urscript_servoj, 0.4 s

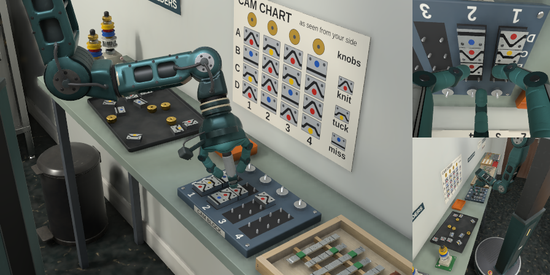R joints -7 1 98 -32 -86 -92, 437 7 70, 17 16 -97, -21 97 12, 36, tips 0 -27 152, 23 13 152, -23 13 152. Torso joints 824. Base. Camera 462 -976 729, -7 86 -50, 100 7 -1
servoj([-0.1266, 0.0191, 1.7084, -0.5605, -1.5039, -1.5989])
rq_move(192)
set_thumb([0.000, -0.027, 0.152])
set_index([0.023, 0.013, 0.152])
set_middle([-0.023, 0.013, 0.152])
set_torso([0.824])
set_base([0.000, 0.000, 0.0000])

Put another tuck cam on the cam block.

servoj([-0.2875, -0.0476, 1.8322, -0.5013, -1.4932, -1.7316])
rq_move(200)
set_thumb([0.000, -0.025, 0.151])
set_index([0.020, 0.011, 0.152])
set_middle([-0.020, 0.012, 0.152])
set_base([0.000, 0.000, -0.0002])
